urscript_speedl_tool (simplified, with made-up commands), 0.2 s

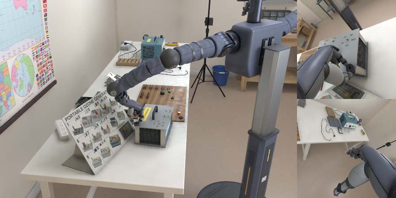R 700 365 2151, 0 100 0, -60 0 80, 96, tips 15 -12 123, 21 106 124, 4 106 125, -13 107 122, -28 104 102. L -67 779 1394, -1 100 1, -95 0 -32, 6, tips 14 -32 123, 15 -62 125, 6 -45 63, -10 -43 56, -22 -42 51. Base. Camera 909, 0 42 91, 100 0 0

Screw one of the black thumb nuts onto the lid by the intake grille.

right: speedl(in_tool([0.000, 0.000, 0.000, 0.00, 0.00, 0.00]), a=5)
right: rq_move(0)
right: set_thumb([0.000, 0.000, 0.000])
right: set_index([0.000, 0.000, 0.000])
right: set_middle([0.000, 0.000, 0.000])
right: set_ring([0.000, 0.000, 0.000])
right: set_little([0.000, 0.000, 0.000])
left: speedl(in_tool([0.000, 0.000, 0.000, 0.00, 0.00, 0.00]), a=5)
left: rq_move(255)
left: set_thumb([-0.005, 0.043, 0.033])
left: set_index([-0.010, -0.045, 0.038])
left: set_middle([0.000, 0.000, 0.000])
left: set_ring([0.000, 0.000, 0.000])
left: set_little([0.000, 0.000, 0.000])
set_base([0.000, 0.000, 0.00])
